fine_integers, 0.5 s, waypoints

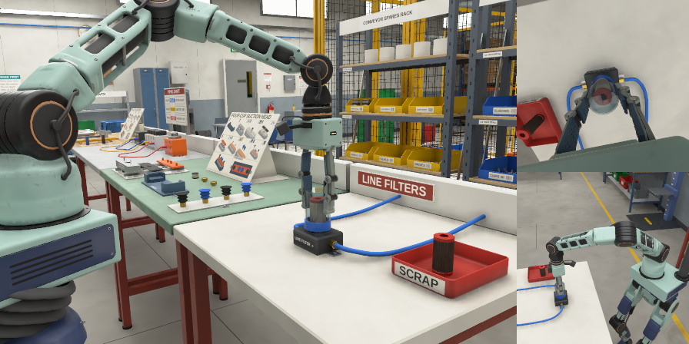R 506 -250 106, 0 0 -100, 32 95 0, 55. Base. Camera -289 -665 339, 80 58 -18, 58 -81 -3
50619,-25013,10561,-5108,-30998,40,5486,0,0,0

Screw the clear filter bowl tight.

50603,-25052,10560,-5104,-31000,27,6706,-3,10,1
